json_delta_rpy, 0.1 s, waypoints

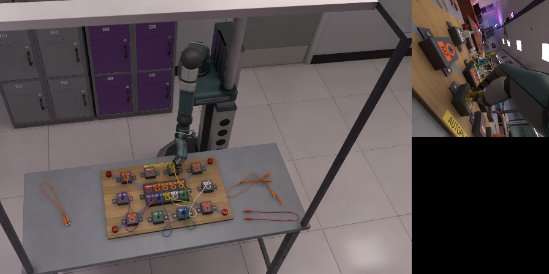R 272 464 62, 48 27 -83, -5 96 28, 0, tips 13 37 125, 16 60 127, 6 45 63. Base. Camera 619 1687 1846, -24 -59 -77, -96 25 10

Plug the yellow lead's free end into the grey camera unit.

{"arm": {"position": {"x": 0.7, "y": -0.8, "z": -1.2}, "rotation": {"roll": 0.0, "pitch": 0.0, "yaw": 0.2}, "grip": 0.09, "thumb": {"thumb_x": -0.2, "thumb_y": -7.6, "thumb_z": -1.0}, "index": {"index_x": -1.2, "index_y": 7.1, "index_z": -1.4}, "middle": {"middle_x": 0.0, "middle_y": -1.0, "middle_z": 1.5}}}
